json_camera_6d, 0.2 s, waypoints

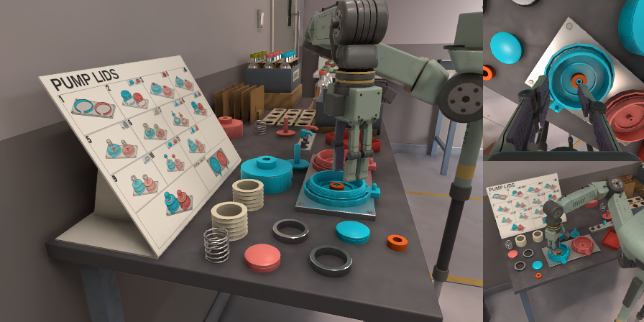R 195 9 636, 2 94 35, -34 -32 88, 41. Base. Camera 315, -2 -94 -35
{"arm": {"position": [0.195, 0.009, 0.636], "rotation": [-0.942, 0.139, -0.307, -0.336, -0.323, 0.885], "gripper": 0.041}, "base": [0.000, 0.000, 0.000]}

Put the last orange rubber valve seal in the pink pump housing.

{"arm": {"position": [0.208, 0.029, 0.596], "rotation": [-0.975, 0.098, -0.199, -0.221, -0.338, 0.915], "gripper": 0.044}, "base": [0.000, 0.000, 0.000]}
